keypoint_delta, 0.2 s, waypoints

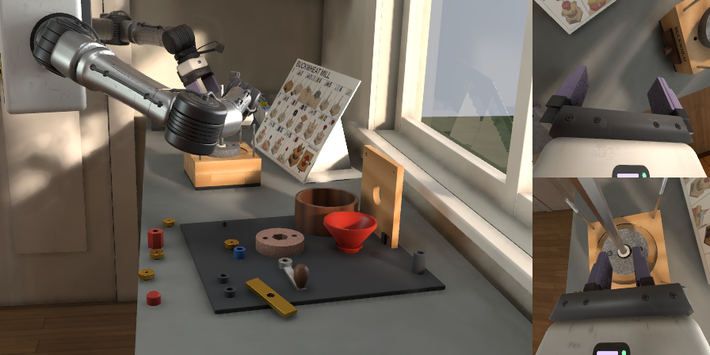R -97 418 1750, -25 61 75, 95 2 30, 34. L -169 383 2044, 47 87 -18, -36 0 -93, 94. Base. Camera 563, 1 30 95, 100 -2 0

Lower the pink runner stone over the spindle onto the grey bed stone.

R500463498463500488539502511 L500500500501500501501499501 B500500500
